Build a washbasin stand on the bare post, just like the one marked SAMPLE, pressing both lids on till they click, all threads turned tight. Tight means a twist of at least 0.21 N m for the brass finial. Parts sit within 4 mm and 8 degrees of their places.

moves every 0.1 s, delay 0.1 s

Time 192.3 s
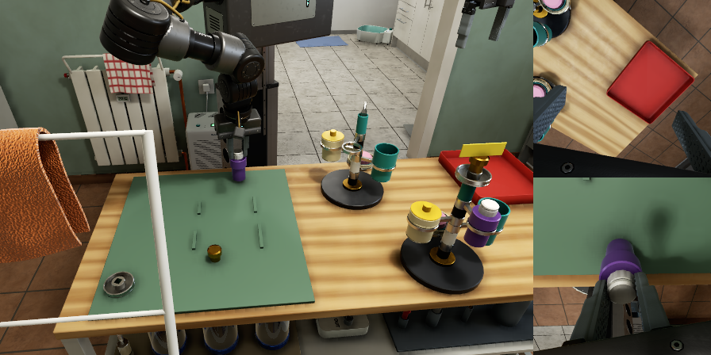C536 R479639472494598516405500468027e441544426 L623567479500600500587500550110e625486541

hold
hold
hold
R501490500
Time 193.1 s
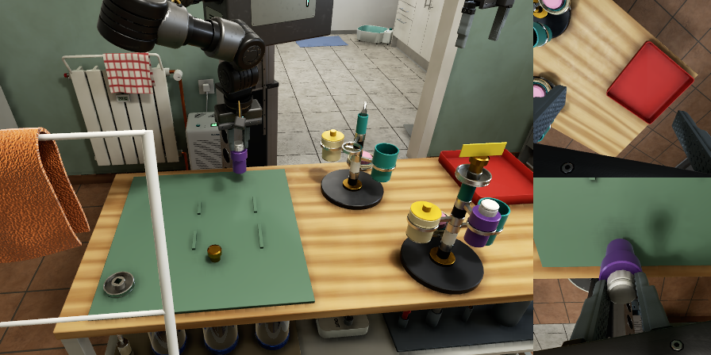C536 R481632472495599516405500468027e442538426 L622567480500600500587500550110e625486541

R539468486
R545466484
R547466484
R548467484500499500500e534471508
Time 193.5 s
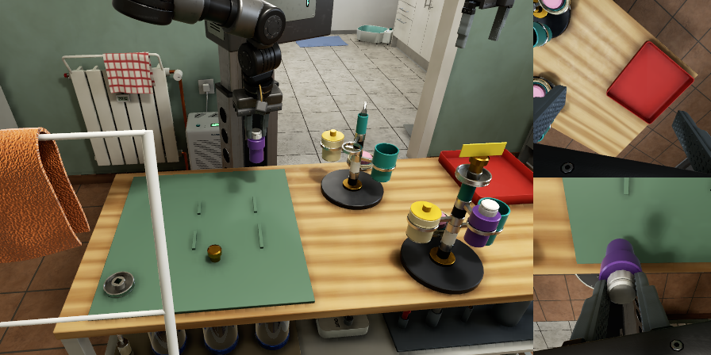C536 R494620467494598516405500468027e451527427 L623567480500600500587500550110e625486541

R549469483e534473509
R550470482e533475510
R551471482
R551472482
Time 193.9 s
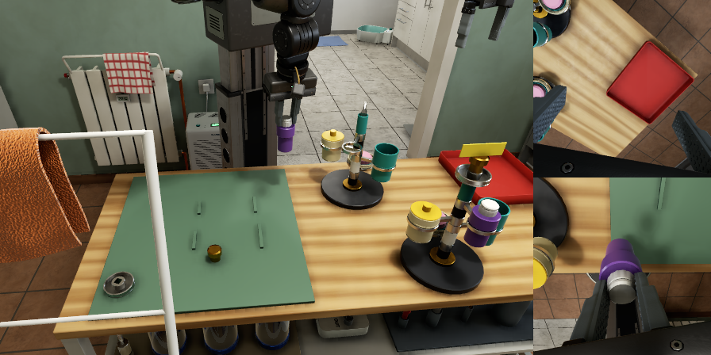C536 R513608460494598517406500467027e464517430 L623567480500600500587500550110e626486541

R551474482
R552476482e542476522
R550479483e543477525
R545485484e540485523
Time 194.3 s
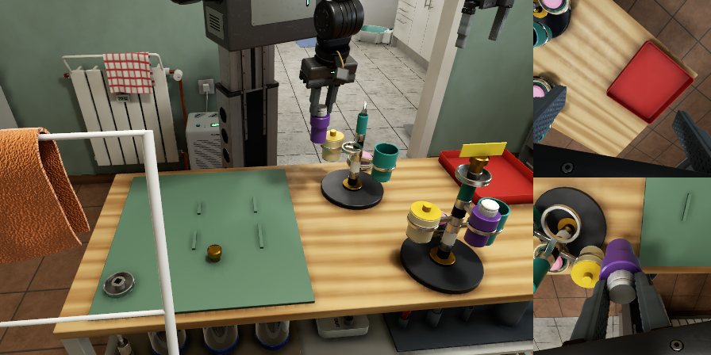C536 R533598453494598517406500467027e479510436 L622567480500600500587500550110e626486541

R539491487
R527501490
R517508493
R507508496
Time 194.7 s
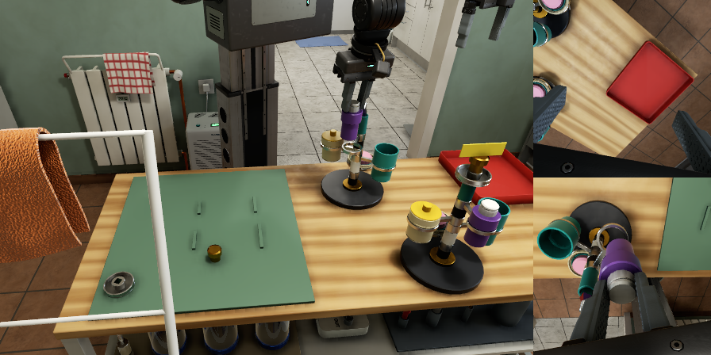C536 R548594448494598517406500467027e493506444 L623567480500600500587500550110e626486541

R502504499
hold
hold
hold
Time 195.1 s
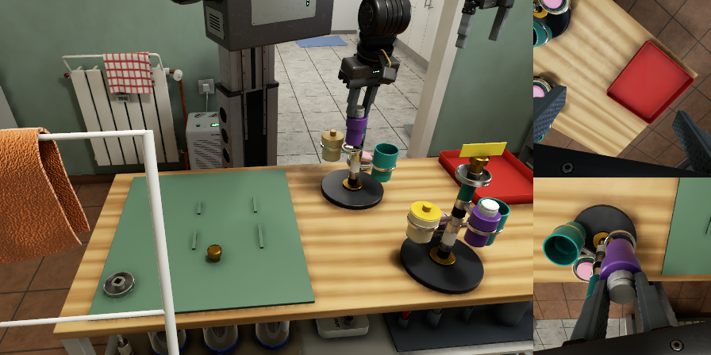C536 R550596447494598516406500467027e495508444 L623567480500600500587500550110e626486541

hold
R500504501
R499508502
R499513502
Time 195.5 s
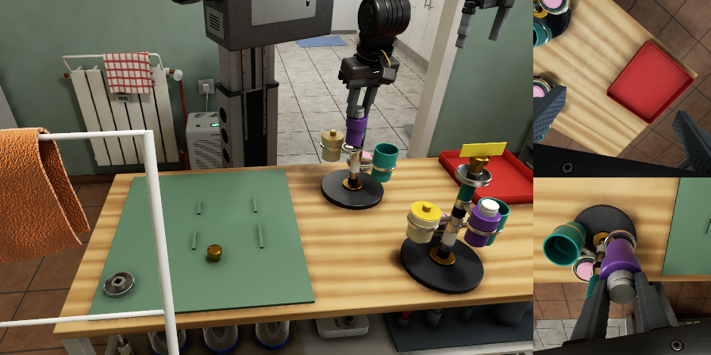C536 R550597447494598516406500467027e495508444 L623567480500600500587500550110e626486541

R499516501
R499520500
R500522500
R500520500
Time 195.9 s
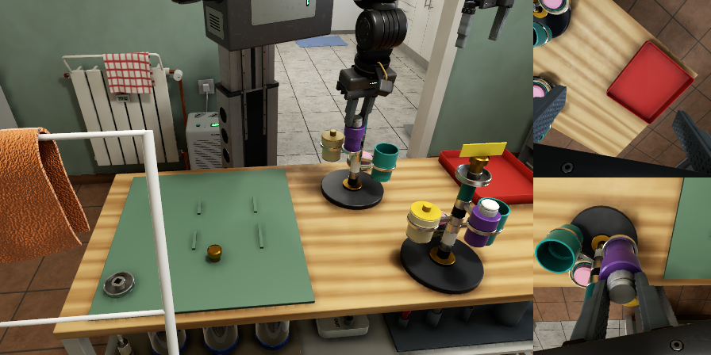C536 R550604447494598516406500467027e495512443 L623567480500600500587500550110e626486541

R500516500
R499512500
R499509500
R500505500
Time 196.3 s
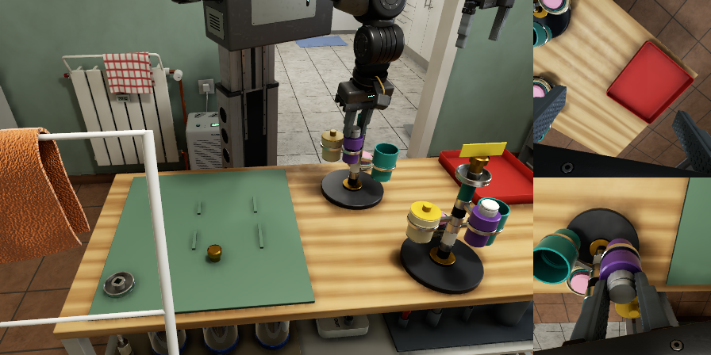C536 R550609447494598517406500467027e496517442 L623567480500600500587500550110e626486541

hold
hold
R500501500500500500512
hold
hold
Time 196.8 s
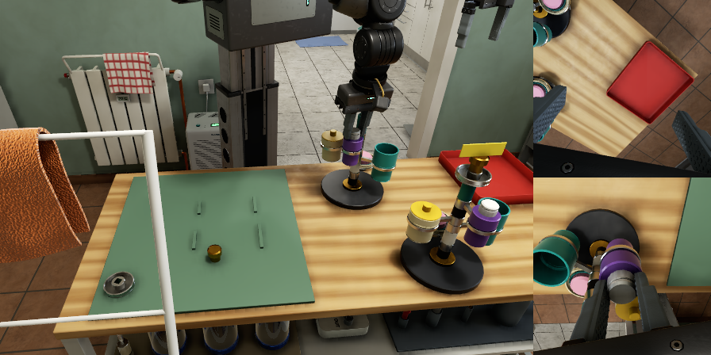C536 R550611447494598516406500467027e496518442 L623567480500600500587500550110e626486541

hold
R500498501
R500490501
R498481500
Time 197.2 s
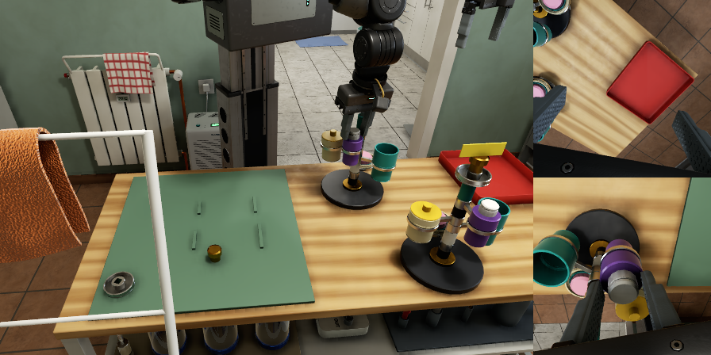C536 R550611447494598516406500467039e496518442 L623567480500600500587500550110e626486541

R493478496
R486482492
R475491487499501500500
R465498481
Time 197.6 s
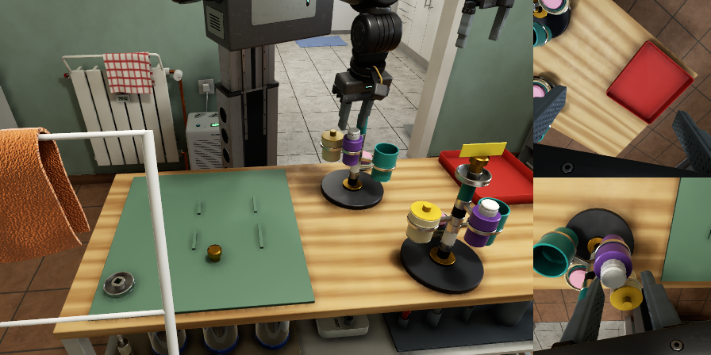C536 R547603446494599516406500467039e493513442 L623567480500600500587500550110e626486541

R456505476498501500500e459496483
R450509472498501499500e454499482
R448512472e452501483
R448512472499502499500
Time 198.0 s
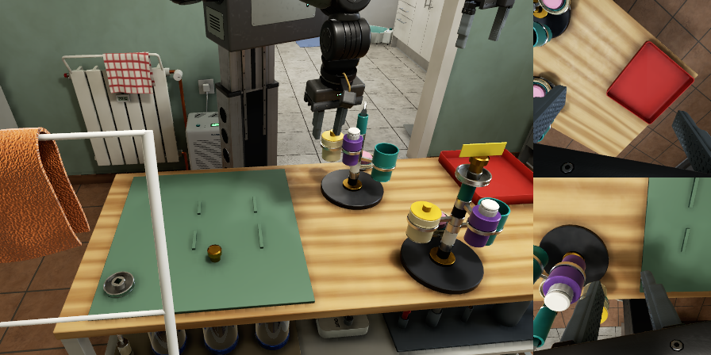C536 R530606436496599514405500469039e479512435 L623567480500600500587500550110e626486541

R448514472498502500500
R448516472498502500500
R449517472498501500500
R449517472498501500540
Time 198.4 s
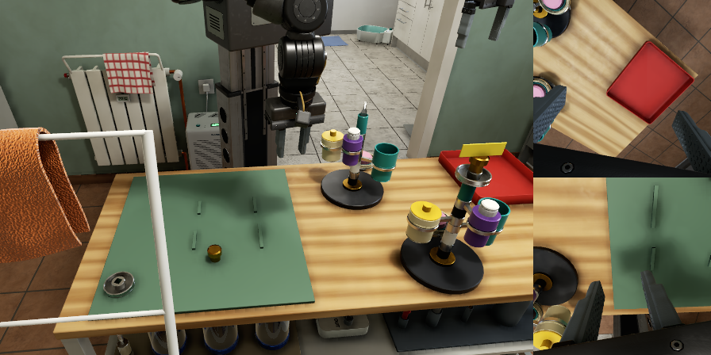C536 R510611426496599512404500471039e460514430 L623567480500600500587500550110e626486541

R449518472498501500540
R448519472498501499540e455517497
R448519472498502499527e455522498
R449519472498502500500
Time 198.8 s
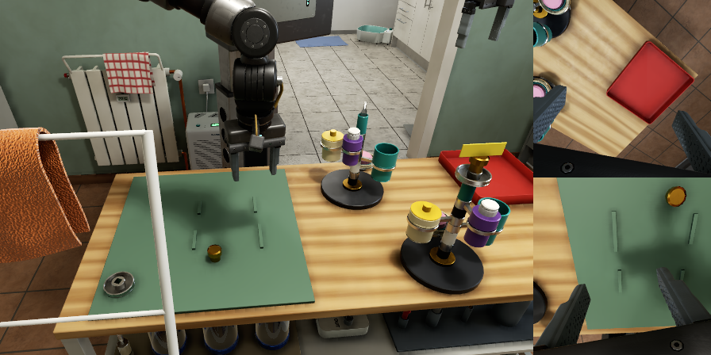C536 R490618415498600510404500472077e444519428 L623567480500600500587500550110e626486541

R449520472498502500500e462520502
R449521472497501500500e463520504
R449521473
R451520473498501500500
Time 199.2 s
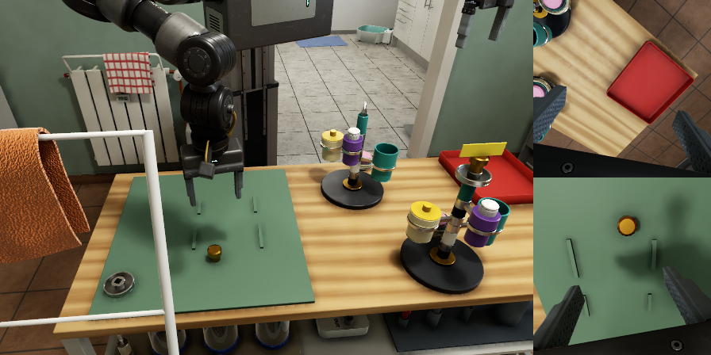C536 R471626404498600507403500474082e428527429 L623567480500600500587500550110e626486541

R450521473498502499500e472521506
R450522472497502499500
R450523473
R450524473497501500500e485519504
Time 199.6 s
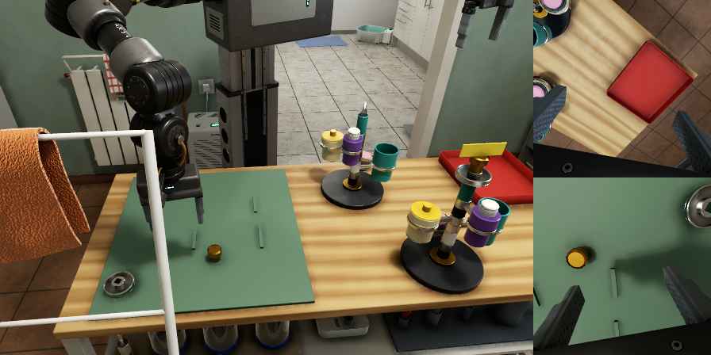C536 R454633395499600505403501476082e418535431 L623567480500600500587500550110e626486541

R451524474498502500500e490522504
R453525474498502500500
R459524476498501500500
R465522480497501500500
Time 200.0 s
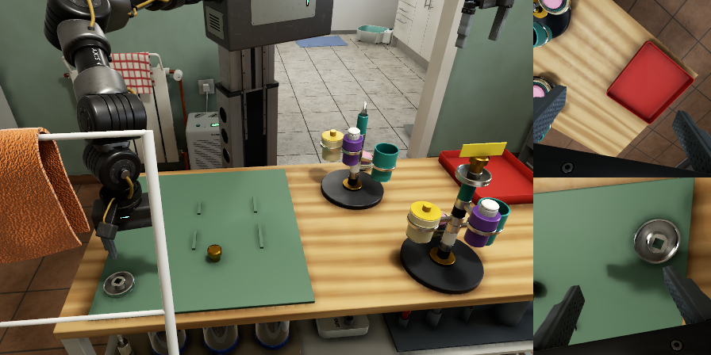C536 R433644384500600503402500478082e414542432 L622567480500600500587500550110e626486541

R475519486
R484516491
R492510496
hold
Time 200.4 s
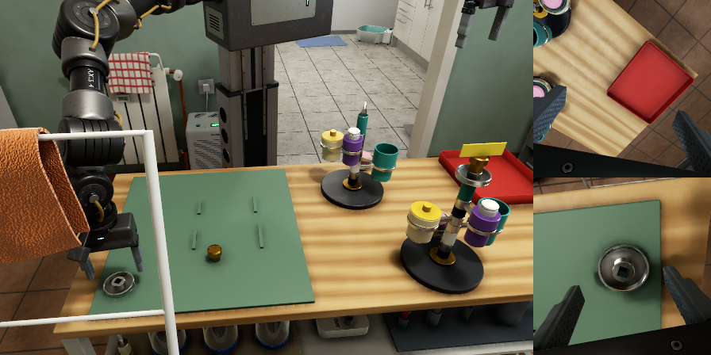C536 R424650379500600501402500479082e416549432 L622567480500600500587500550110e626486541

hold
hold
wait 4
R501507499500501500500
R501514499500502500500
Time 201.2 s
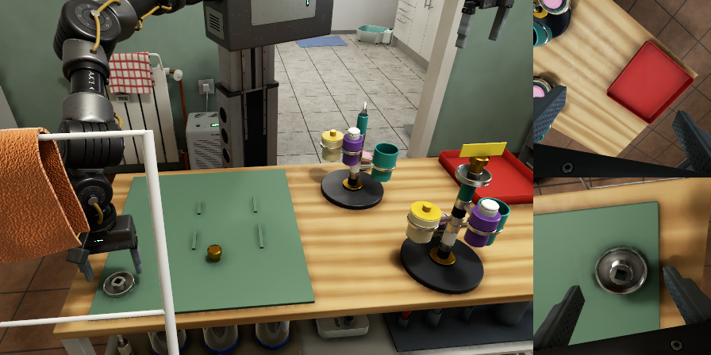C536 R424651378500600500402500479082e417550432 L623567480500600500587500550110e626486541

R501520500
R501519500
R500515500
R500509500
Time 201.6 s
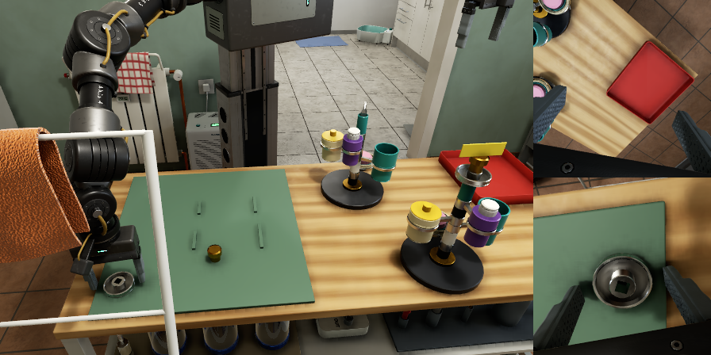C536 R424658378500600501402500480082e420555432 L623567479500600500587500550110e626486541

hold
R500501500
hold
R500500500499500500460
R500500500499500500460
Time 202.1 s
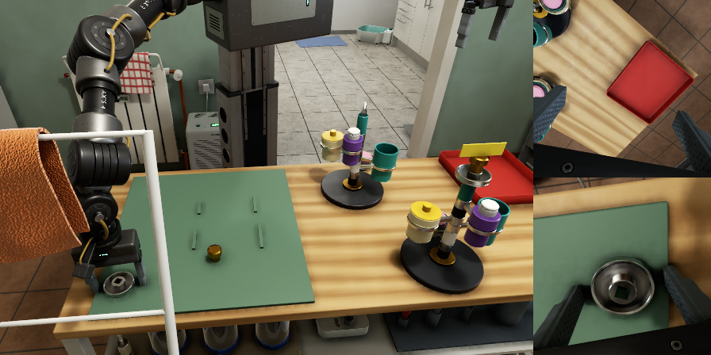C536 R424660378500600500402500480082e421557432 L623567480500600500587500550110e626486541

R500499500500501500460
R500499500500500500460
R500500500500500500460
R500500500500500500490
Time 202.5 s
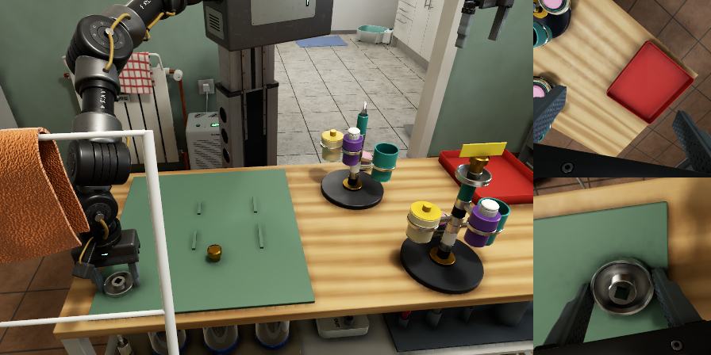C536 R424660378500600500402500481059e421557432 L622567480500600500587500550110e626486541

R500500501500500500490
R500500501500500500490
hold
R500500500
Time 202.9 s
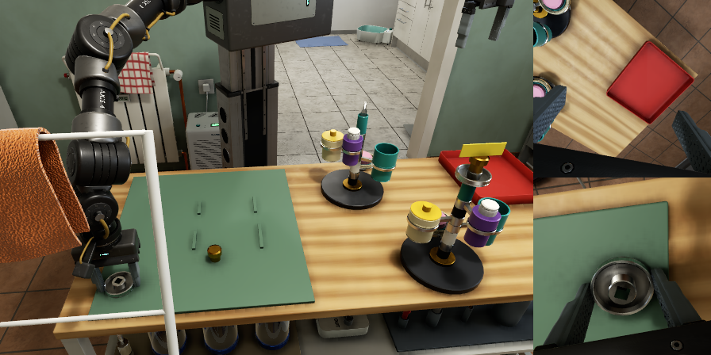C536 R424660378500600500402500480059e420557432 L623567480500600500587500550110e626486541

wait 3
R501490501500499500500
R503479502500498500500
R511470506500495500500
R521468513500492500500
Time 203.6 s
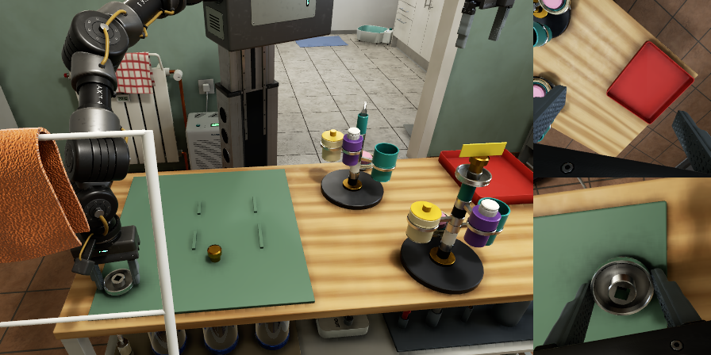C536 R424658378500600500402500480059e418554432 L623567479500600500587500550110e626486541

R532467520500489499500
R539467524501487500500
R543469527501486500500e495475500
R545470528501485500500e500477499
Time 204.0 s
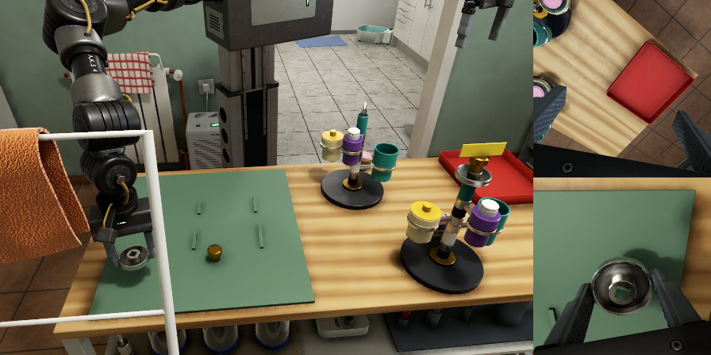C536 R435644385500600499406500467059e412543433 L622567480500600500587500550110e626486541

R546472529501486500500e504480498
R547473530501486500500e508484497
R548474530501486500500e514484495
R548474530500485500500e516483495
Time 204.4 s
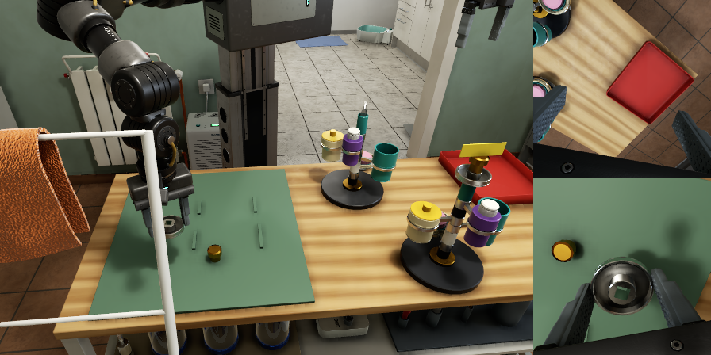C536 R452634396500600500414500450059e413536433 L623567480500600500587500550110e625486541

R547475530501486500500e521483494
R547477530501486500500e524485494
R548476529501486500500
R549477530500486500500
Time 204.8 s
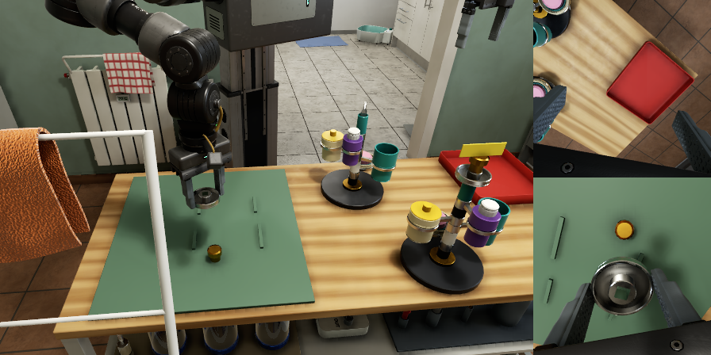C536 R470624407500600500425500434059e420529430 L623567480500600500587500550110e626486541

R548477530500486500500
R548477530501486499500
R548478530501486500500e540482497
R549478530501486500500e546473501
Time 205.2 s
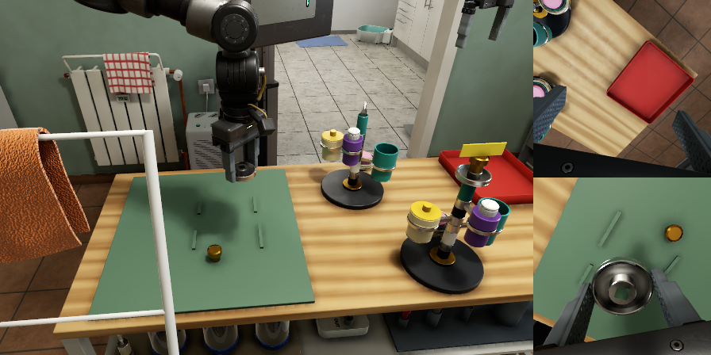C536 R489615418500600500438500421059e433524428 L623567480500600500587500550110e625486541

R549479531500485500500e549472504
R549479531500486500500e547477506
R549479531500486500500e546483507
R548480530500486500500e546485509
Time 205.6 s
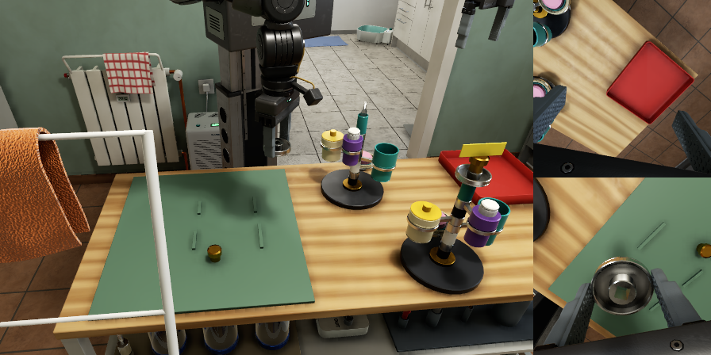C536 R507607430500600500455500411059e451515429 L623567480500600500587500550110e625486541

R548481530500486499500e547485512
R549481531501486499500
R549481531501486500500
R549482531500486500500
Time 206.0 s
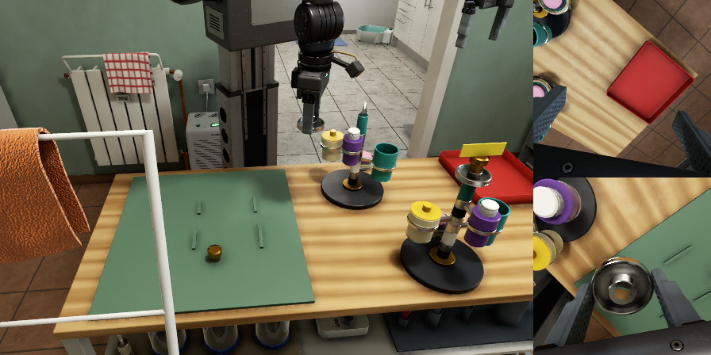C536 R526600441500600500472500404059e469509434 L623567480500600500587500550110e626486541

R549484531500486500500
R549485530500486500500
R544488528500487500500
R538492524500489499500
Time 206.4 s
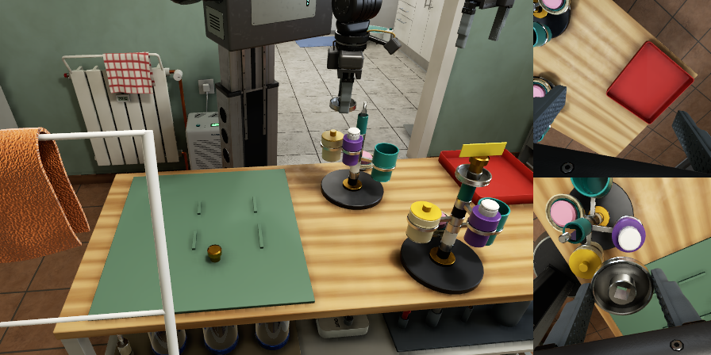C536 R543594452500600500488500401059e488505442 L623567480500600500587500550110e626486541

R528498518500492499500
R519502512500495499500
R510503506500497500500
hold
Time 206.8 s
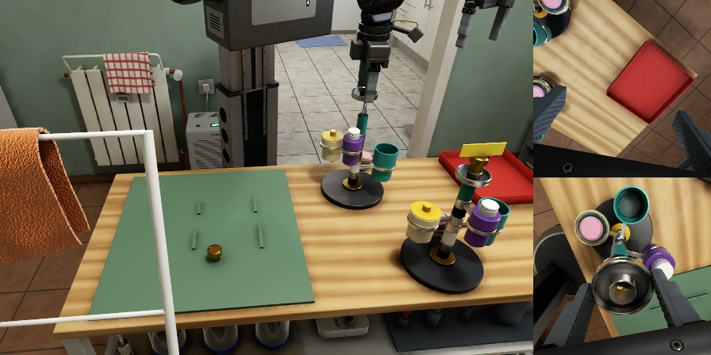C536 R557592461500600500502500400059e499504449 L623567480500600500587500550110e626486541

hold
R499500500
hold
hold
R500504500
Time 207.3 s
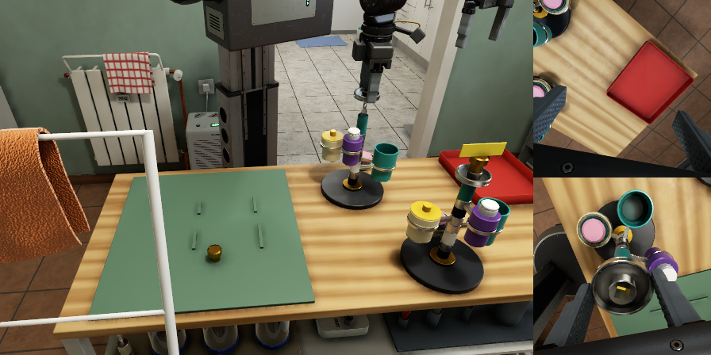C536 R558592461500600500503500400059e500505450 L623567480500600500587500550110e626486541

R500509500499500499500
R500514500
R500517500
R499518500
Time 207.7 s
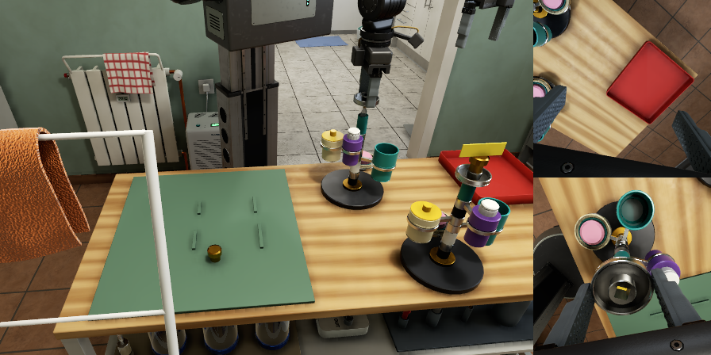C536 R558595461500600499503499400059e501506449 L623567480500600500587500550110e626486541

R500518500
R500516500
R500513500
R500507500
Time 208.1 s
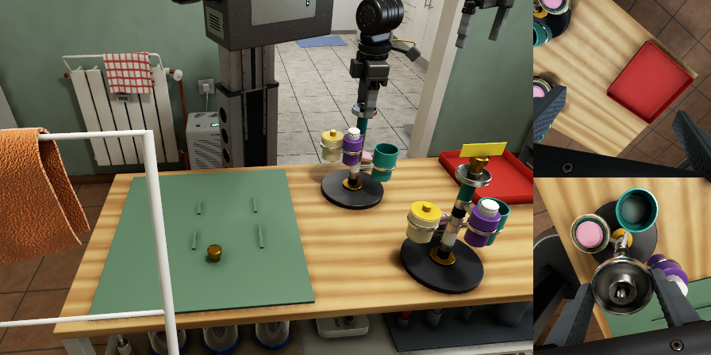C536 R558602461500600500503500400059e502511448 L623567480500600500587500550110e626486541

hold
R500501500
hold
hold
R500501499500500500512
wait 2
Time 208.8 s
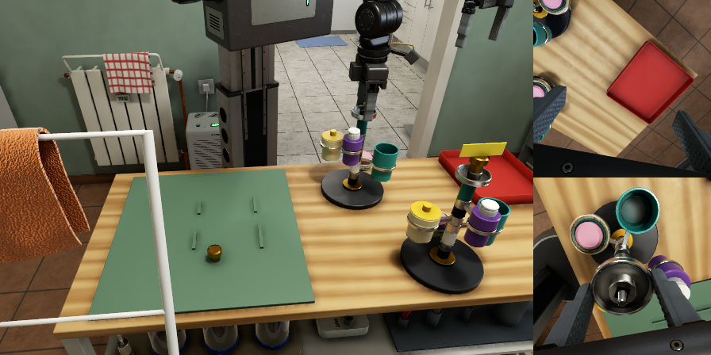C536 R558604461501600499503499400059e502512448 L623567480500600500587500550110e626486541

hold
hold
hold
R500494501
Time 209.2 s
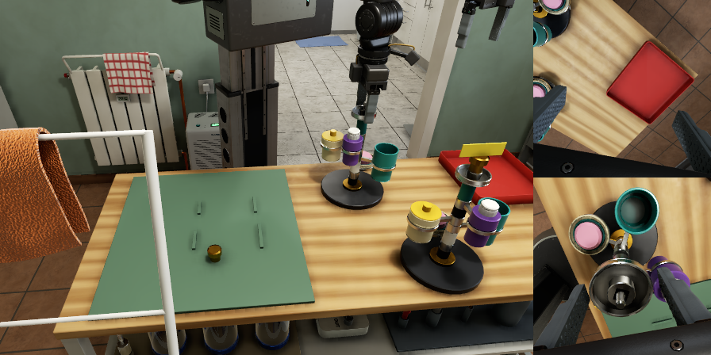C536 R558604461501600500503500400071e502513448 L623567480500600500587500550110e626486541

R500484501e498486504
R496479498500498500500
R490482493500496500500
R480491486500494500500
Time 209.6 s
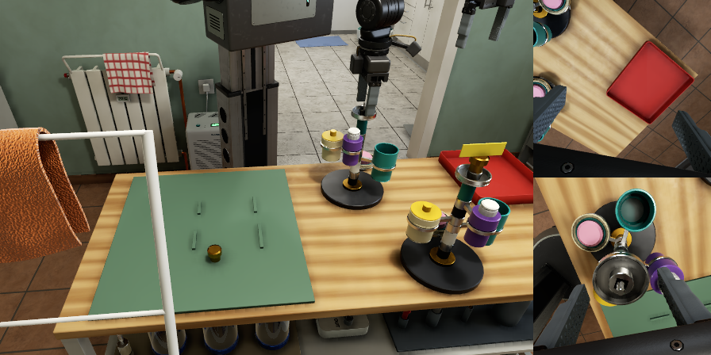C536 R557599461501600499505499400071e501509448 L623567480500600500587500550110e626486541

R471498478501492500500
R462506472501490500500
R456512467500488500500
R452516465500486501500
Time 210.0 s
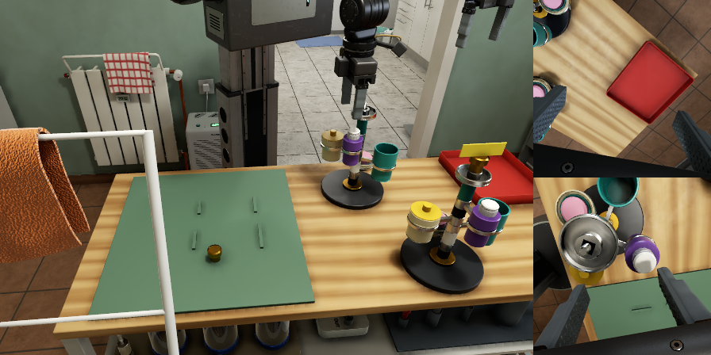C536 R546598452501600500516500401071e491506443 L623567480500600500587500550110e626486541

R451518464500485501500
R451519464500486500481
R451521464500486500500e455509484
R452522465500486500500e458509487
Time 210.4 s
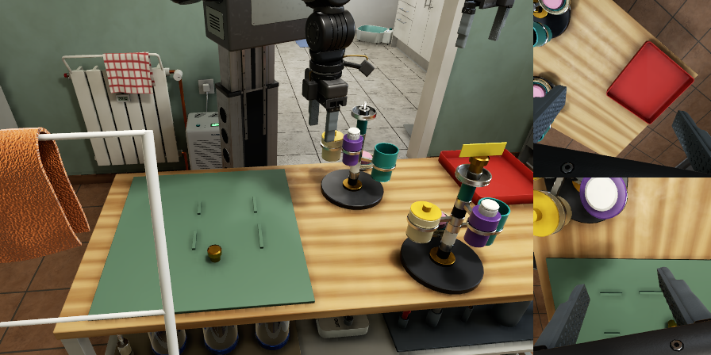C536 R527606438501600500534500406070e474510434 L623567480500600500587500550110e626486541

R452524465500486500500e459511489
R453524465500486500500e461512491
R452526465500486500500e459520491
R454526465500486500500e459524492
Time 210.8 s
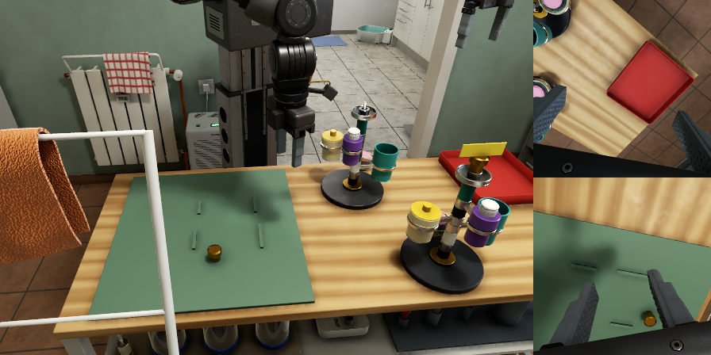C536 R509615425501600501552500414052e458514430 L623567480500600500587500550110e626486541

R453528466500486500500e460530493
R454529466499485500500e463528496
R455531467499485500500e467525498
R457532468499487500500
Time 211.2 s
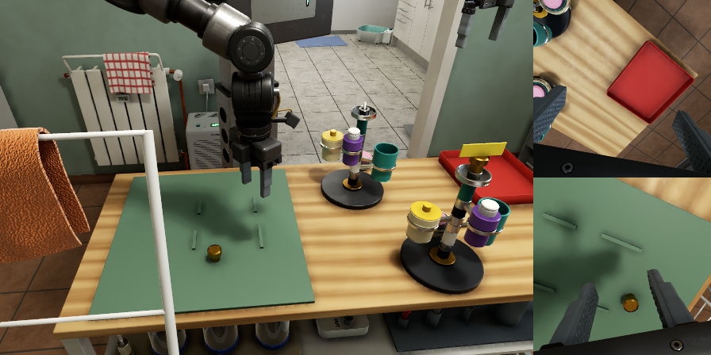C536 R491626412501600501567500426052e442524427 L622567480500600500587500550110e626486541

R458534469500490501500
R463534473500494500500
R469534477
R479529484
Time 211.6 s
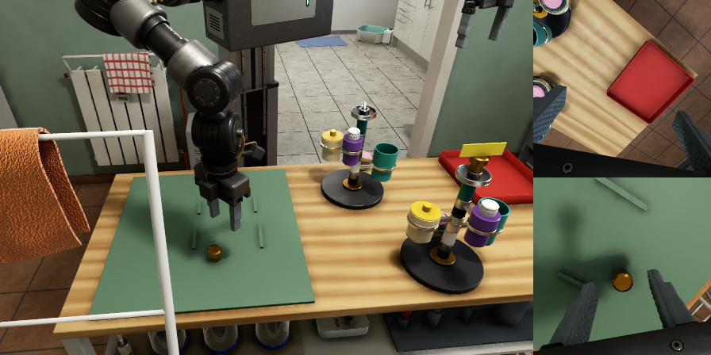C536 R476639401500600501575500434052e434532427 L623567480500600500587500550110e626486541

R487525490499500500500
R494517496
R498508499
hold
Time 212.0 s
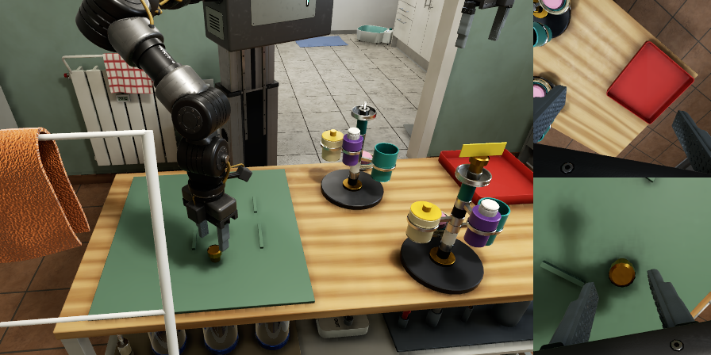C536 R471647397500600500576500435052e433539427 L623567480500600500587500550110e626486541

hold
R499507500
R499515500500500501500
R499520500
R500518499
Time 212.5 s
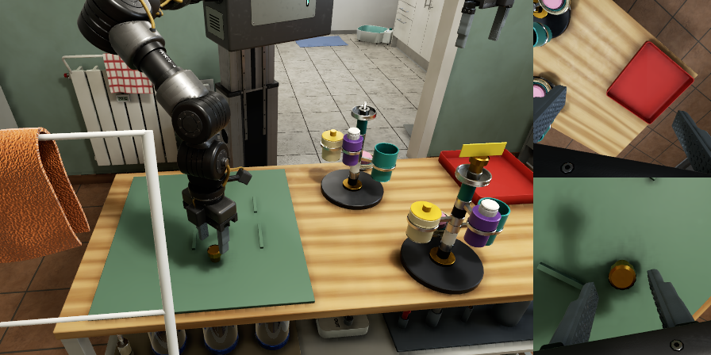C536 R471650397500600500576500434052e434541427 L622567480500600500587500550110e626486541

R500514500
R500509500
hold
R500501500
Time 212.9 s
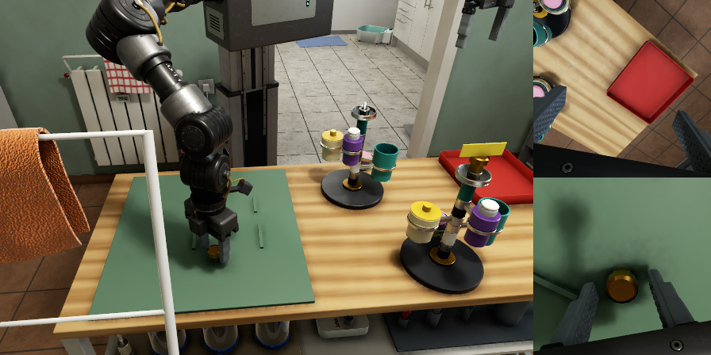C536 R471656397500600500576501435052e436545427 L623567479500600500587500550110e626486541

hold
R500500500500500500460
R500500500500500500460
R500500500500500500460
hold
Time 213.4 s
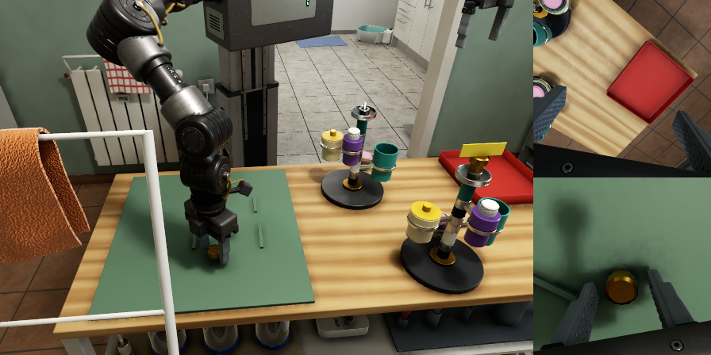C536 R471656397500600500576501435044e436545427 L623567480500600500587500550110e626486541

R500500500500500500463
hold
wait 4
R501490501
R503479502500498500500
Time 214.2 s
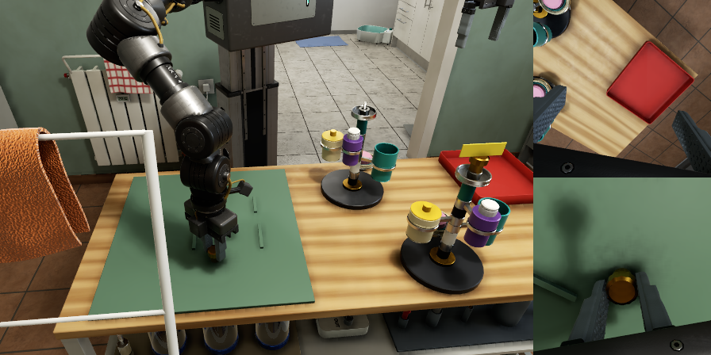C536 R471656397500600500576501435029e436545427 L623567480500600500587500550110e626486541

R510469507500495500500
R518467515500491500500
R528465522500488500500
R535463526500487500500
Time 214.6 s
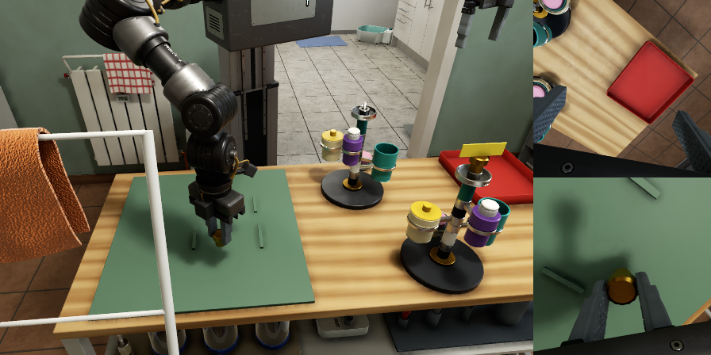C536 R475645400500600500581500441029e435538427 L622567480500600500587500550110e626486541

R539463528500486500500
R540465530500486500500
R542466531501485500500e527475501
R541466531501486500500e532473503
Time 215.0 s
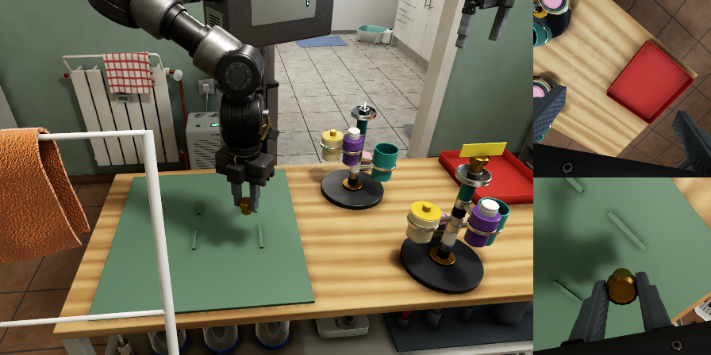C536 R490631411500600499590500457029e440529427 L623567480500600500587500550110e626486541

R541467531500486500500e531475504
R542468532500486500500e533477506
R543468532500486500500
R542469531501486500500
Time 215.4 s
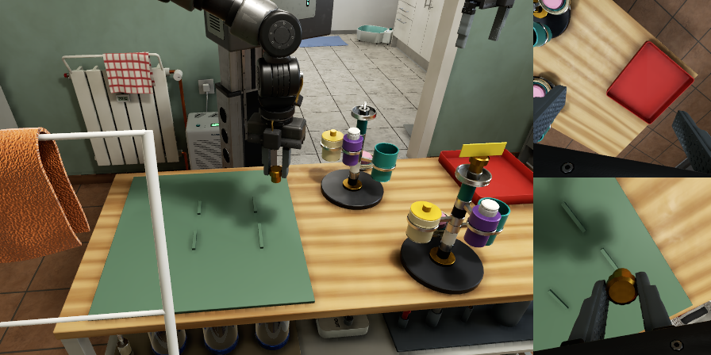C536 R506619423500600499597500475029e452519428 L623567480500600500587500550110e626486541

R543469532501485500500
R543470532500485500500
R543470533500485500500
R543471533500486500500
